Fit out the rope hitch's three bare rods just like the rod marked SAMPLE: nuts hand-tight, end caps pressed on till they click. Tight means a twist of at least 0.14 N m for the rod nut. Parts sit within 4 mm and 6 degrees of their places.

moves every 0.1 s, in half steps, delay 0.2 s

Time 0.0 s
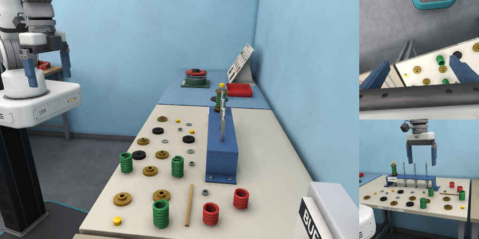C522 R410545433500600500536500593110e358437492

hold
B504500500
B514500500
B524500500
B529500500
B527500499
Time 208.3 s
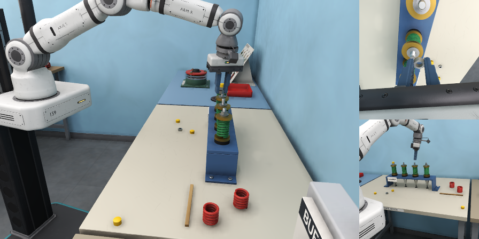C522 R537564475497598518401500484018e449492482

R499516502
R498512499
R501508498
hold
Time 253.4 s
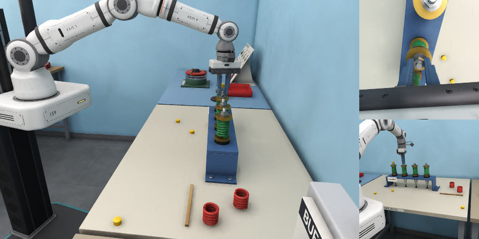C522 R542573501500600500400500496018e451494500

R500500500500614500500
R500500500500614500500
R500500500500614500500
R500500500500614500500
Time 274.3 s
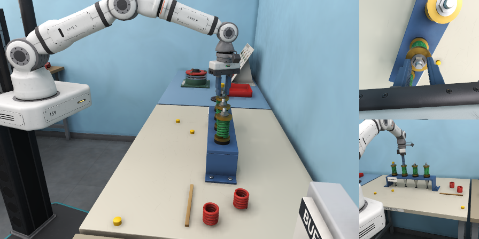C522 R542574501500600500410500456028e451494500

R500500500500480500500
hold
R500498500500500500472
hold
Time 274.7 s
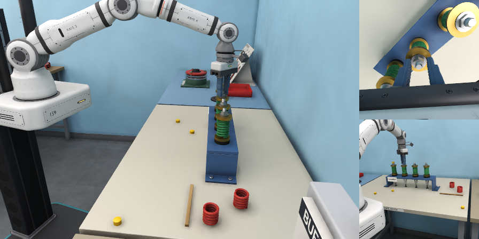C522 R542574501500600500428500431028e451494500

hold
hold
hold
hold
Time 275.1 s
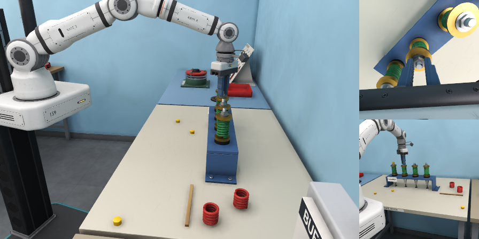C522 R542574501500600500428500431019e451494500

R498500499500506500500
R498500499500532500500
R498500499500564500500
R498500499500590500500
R498500499500604500500
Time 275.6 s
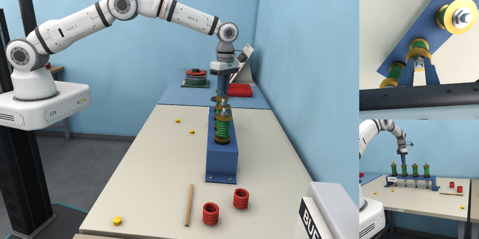C522 R542574501500600500418500442018e451494500

R500500500500608500500
R500500500500610500500
R500500500500610500500
R500500500500610500500
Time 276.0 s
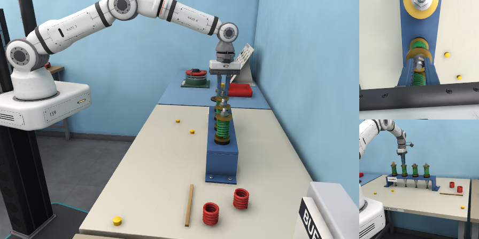C522 R542574501500600500401500510018e451494500

R500500500500610500500
R500500500500610500500
R500500500500610500500
R500500500500610500500
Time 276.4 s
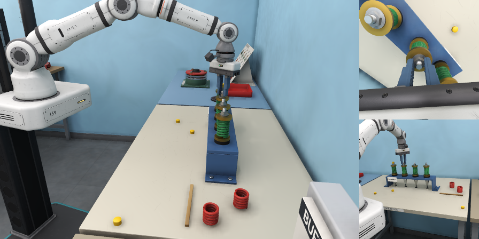C522 R542574501500600500437500577018e451494500

R500500500500610500500
R500500500500610500500
R500500500500610500500
R500500500500610500500
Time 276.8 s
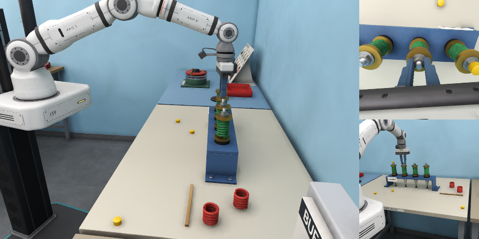C522 R542574501500600500509500600018e451494500

R500500500500610500500
R500500500500610500500
R500500500500610500500
R498500499500610500500
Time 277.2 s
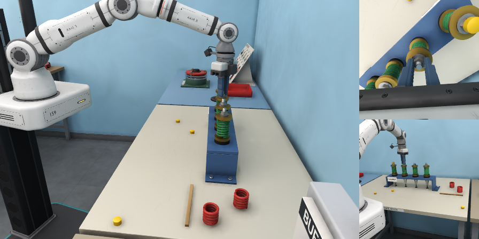C522 R542574501500600500576500565018e451494500

R498500499500610500500
R498500499500610500500
R498500499500610500500
R498500499500610500500
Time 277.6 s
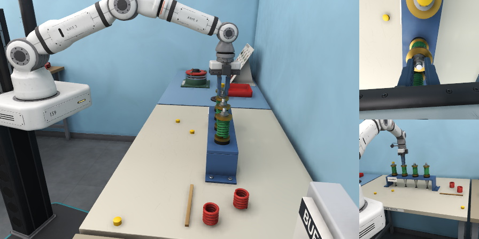C522 R542574501500600500600500493018e451494500

R498500499500610500500
R498500499500608500500
R498500499500598500500
R498500499500584500500
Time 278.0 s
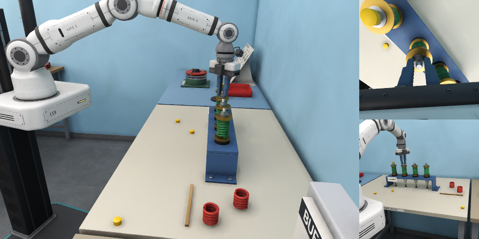C522 R542574501500600500566500425018e451494500

R498500499500552500500
hold
hold
hold
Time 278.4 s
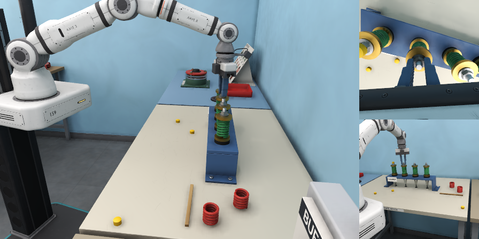C522 R542574501500600500523500403018e451494500

R498500499500500500515
R498500499500500500510
hold
hold
R499498502500482500500
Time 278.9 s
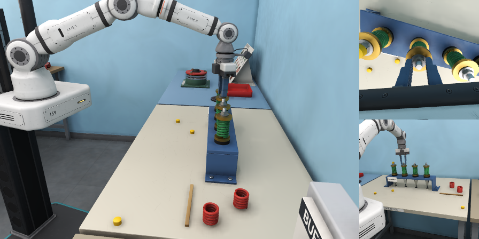C522 R542575501500600500523500403028e451494500

R499498502500450500500
R500500500500418500500
R500500500500400500500
R500500500500390500500
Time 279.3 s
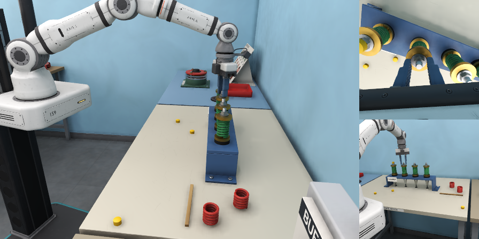C522 R542574501500600500537500407028e451494500

R500498500500388500500
R500498500500386500500
R500500500500388500500
R500500500500388500500
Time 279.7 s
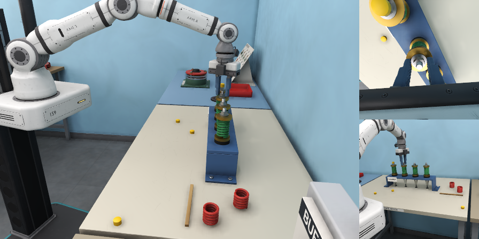C522 R542574501500600500590500457028e451494500

R500500500500386500500
R500500500500386500500
R500500500500388500500
R497500501500388500500
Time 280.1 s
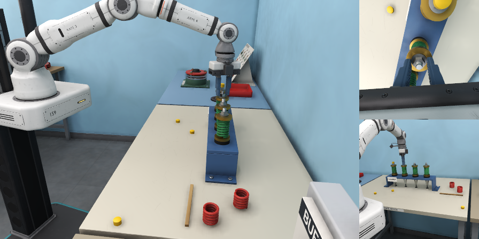C522 R542574501500600500594500534028e451494500

R497498501500386500500
R500498500500386500500
R500498500500388500500
R500500500499388502500
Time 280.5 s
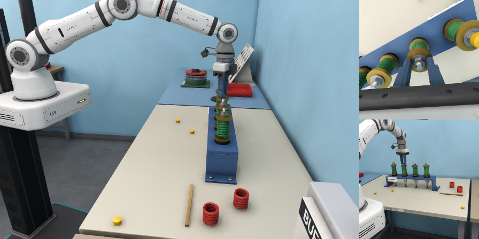C522 R542575501500600500541500591028e451494500

R500500500500386500500
R500500500500386500500
R498500499500388500500
R500500500500394500500
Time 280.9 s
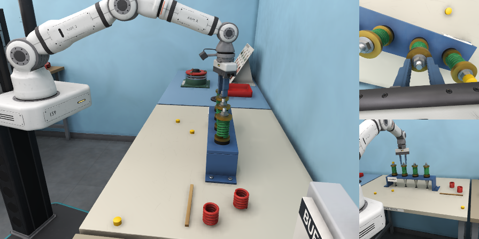C522 R542574501500600500463500593028e452495500

R499500502500404500500
R500500500500430500500
R500498500500464500500
hold
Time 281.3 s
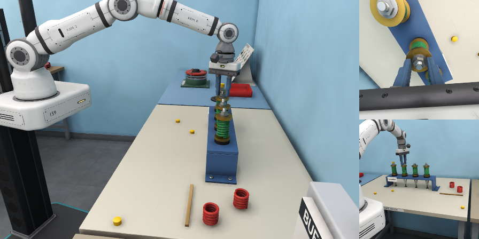C522 R542575501500600500410500543028e452495500

hold
R498500499500500500472
hold
hold
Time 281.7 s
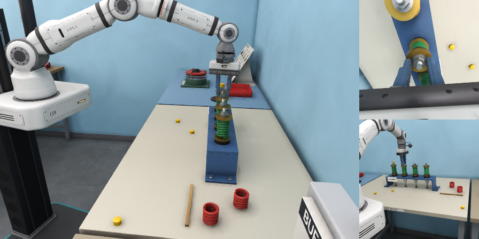C522 R542574501500600500404500528028e452495500

hold
hold
hold
R499500502500520500500
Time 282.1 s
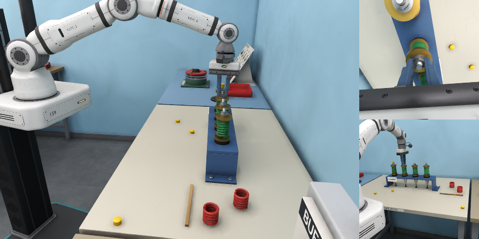C522 R542575501500600500404500528019e452495500

R499500502500552500500
R499500502500582500500
R499500502500602500500
R499500502500612500500
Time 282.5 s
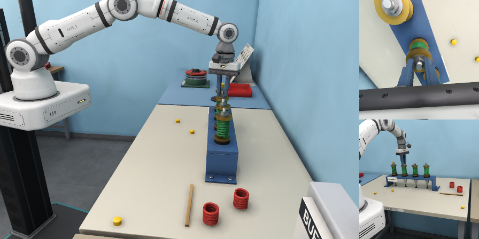C522 R542575501500600500413500550018e452495500

R500500500500616500500
R500500500500616500500
R500500500500616500500
R500500500500616500500
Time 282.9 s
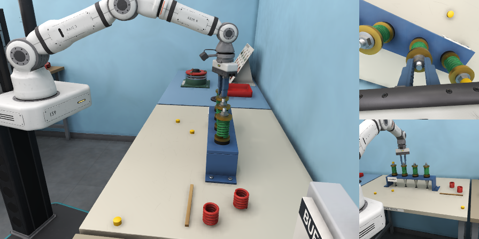C522 R542575501500600500474500597018e451494500

R500500500500616500500
R500500500500616500500
R500500500500616500500
R500500500500616500500
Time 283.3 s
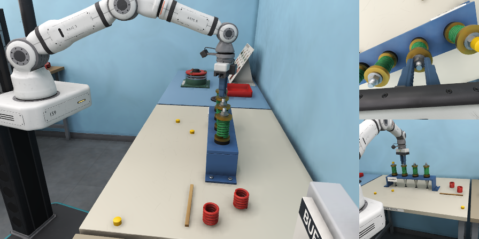C522 R542575501500600500552500585018e451494500

R500500500500616500500
R498500499500616500500
R498500499500616500500
R498500499500616500500
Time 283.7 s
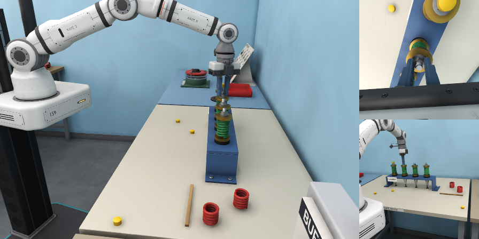C522 R542575501500600500598500520018e451494500

R498500499500616500500
R498500499499604502500
R498500499499580502500
R498500499500562500500
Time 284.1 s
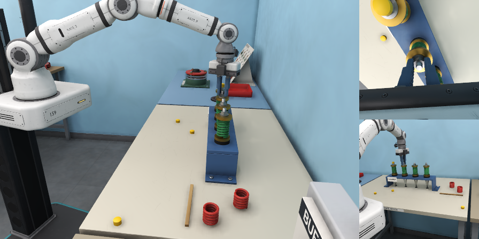C522 R542575501500600500582500443018e451494500

R498500499500556500500
R498500499500544500500
R498500499500524500500
hold
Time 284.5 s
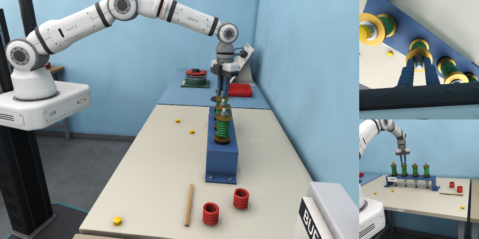C522 R542575501500600500550500413018e452495500

hold
R498500499499502502516
hold
hold
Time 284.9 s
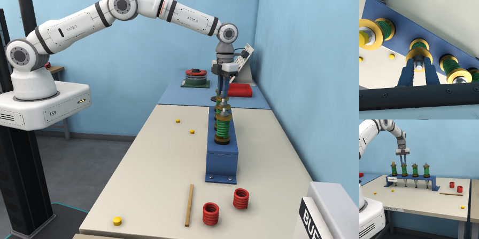C522 R542575501500600500545500410019e451494500

hold
hold
hold
hold
hold
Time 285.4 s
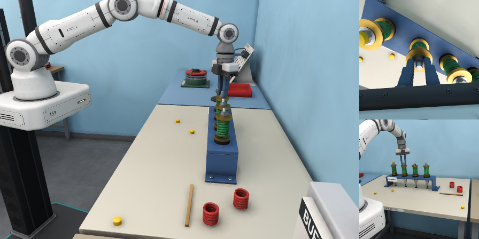C522 R542575501500600500544500410019e452495500

hold
hold
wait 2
R500488500
R498474504500500500508
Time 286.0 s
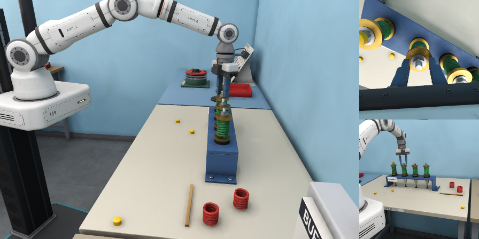C522 R542575501500600500544500410035e452495500

R489460517501496498500
R477456538500492500500
R456468561500488500500
R439490577500484500500
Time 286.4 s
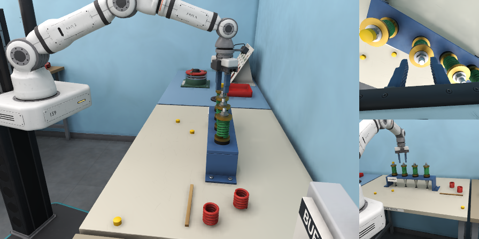C522 R541570503500600500545500411043e450492501

R428506582500482500500
R424514580500482500500
R424526576500482500500
R427540575500482500500
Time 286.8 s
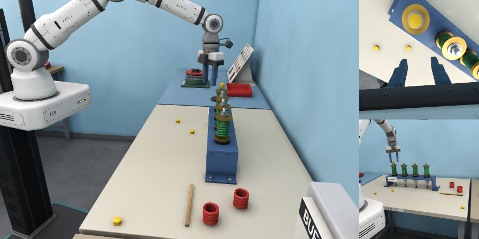C522 R528568518500600500555500416043e442479508

R433552572500482500500
R440564571500484500500
R447572565502484501500
R453580562502484501500
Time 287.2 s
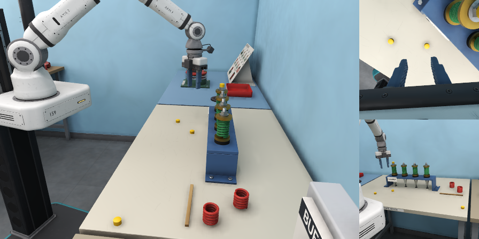C522 R514577533501600500565499424043e436472515

R456584556499484502500
R458588553499486502500
R463594546500488500500
R470598534502490501500
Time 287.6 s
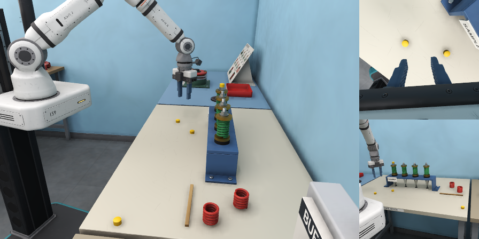C522 R504594546500600499573500432043e436475523

R479594521
R486584511500496500500
R494560504501498498500
R497538501
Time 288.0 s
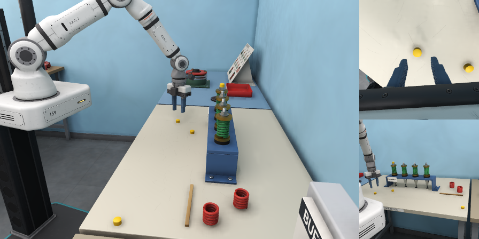C522 R499613552499600500577500436043e440484530

R501516498
R500506500
hold
hold
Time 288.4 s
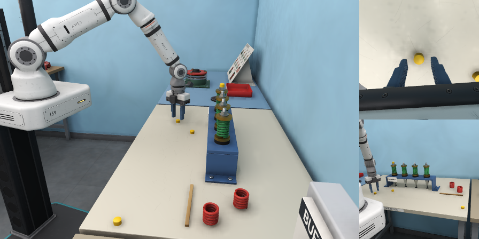C522 R498620552500600500577500437043e443490531

R500508500
R500518500500500500488
R498524499
R499522502
R497514501
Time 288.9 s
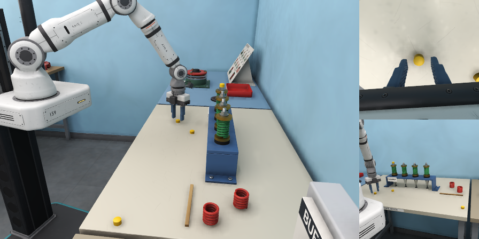C522 R498622552500600500577500437043e444491532

R500506500
hold
R500500500500500500470
hold
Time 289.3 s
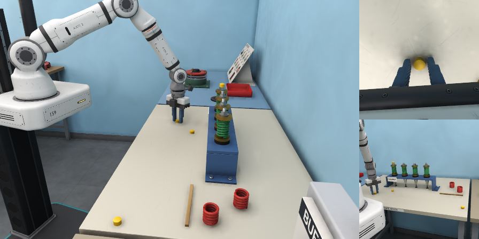C522 R498625552500600500577500437031e445493532

hold
hold
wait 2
R500488500
R501472498500496500500
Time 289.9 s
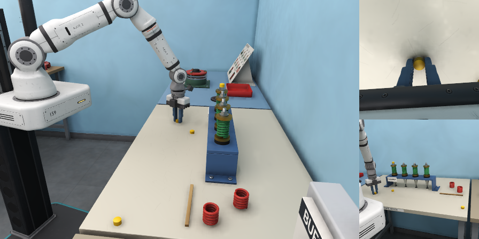C522 R498625552500600500577500437020e445493532

R513448493500484500500
R526432484500468500500
R547426472500442500500
R560428461499418502500
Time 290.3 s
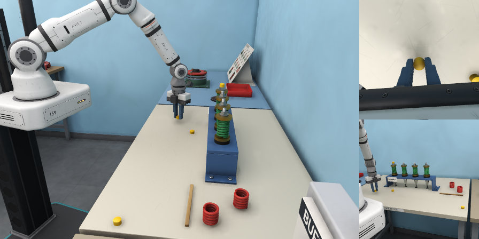C522 R500618551500600500582500443020e443490531

R567430451499406502500
R564428447500404500500
R560426443500404500500
R556424441500404500500
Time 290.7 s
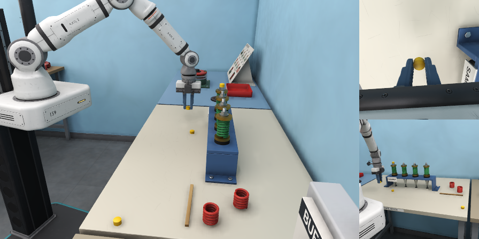C522 R512603543500600500600500496020e443485525

R553422439500404500500
R549422437500402500500
R545418433500402500500
R539418430500404500500
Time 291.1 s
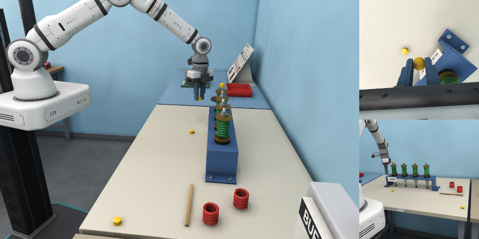C522 R523587531500600500580500559020e444483517

R536418428500408500500
R535422426500414500500
R544438421500434500500
R551462420500458500500
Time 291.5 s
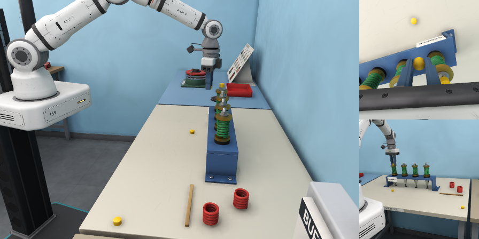C522 R531571517500600500526500596020e444481509

R547498437499480502500
R534524459
R516532481498498499500
R505524494
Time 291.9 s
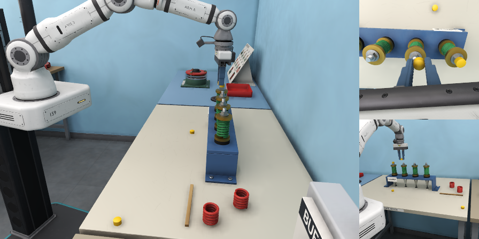C522 R540565502499600501500499600020e449489501

R500518500
R499514502
hold
hold
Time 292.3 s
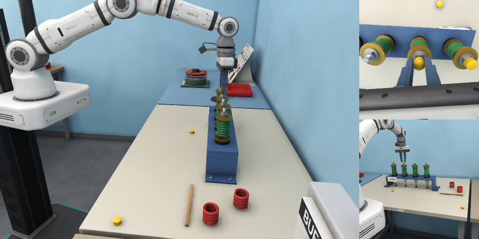C522 R542570501500600500499500600020e451493500

hold
hold
R500502500
R500504500
R500508500
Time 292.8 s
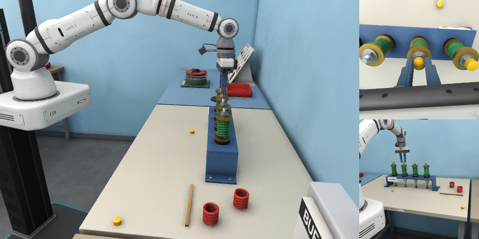C522 R542571501500600500499500600020e451493500

R500510500
R498512499
R498512499
R498516499
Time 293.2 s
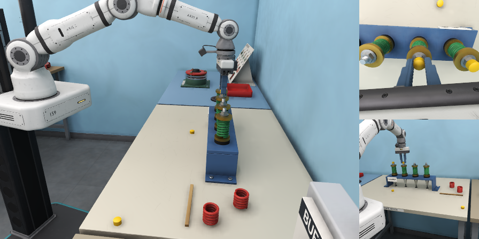C522 R542572501500600500499500600020e451494500

R498518499
hold
hold
R498512499
R498506499
